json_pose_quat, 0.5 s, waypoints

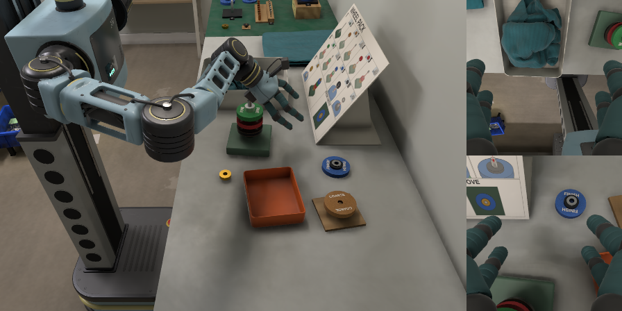R 582 -66 155, 71 0 -70, -1 -100 0, 83, tips 19 -49 131, 19 50 131, -19 50 131, -19 -49 131. L 479 232 397, 0 0 -100, 0 -100 0, 112, tips 19 66 131, 19 -66 131, -19 -66 131, -19 66 131. Base. Camera 456 -877 716, -3 75 -66, 100 1 -3
{"right": {"position": [0.582, -0.066, 0.155], "rotation": [0.001, 0.922, -0.003, 0.388], "gripper": 0.083, "thumb": [0.019, -0.049, 0.131], "index": [0.019, 0.050, 0.131], "middle": [-0.019, 0.050, 0.131], "ring": [-0.019, -0.049, 0.131]}, "left": {"position": [0.479, 0.232, 0.397], "rotation": [0.000, -1.000, 0.000, 0.001], "gripper": 0.112, "thumb": [0.019, 0.066, 0.131], "index": [0.019, -0.066, 0.131], "middle": [-0.019, -0.066, 0.131], "ring": [-0.019, 0.066, 0.131]}, "base": [0.000, 0.000, 0.000]}

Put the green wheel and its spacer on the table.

{"right": {"position": [0.481, -0.015, 0.213], "rotation": [0.003, 0.923, -0.004, 0.384], "thumb": [0.019, -0.050, 0.131], "index": [0.019, 0.049, 0.131]}, "left": {"position": [0.479, 0.233, 0.397]}}
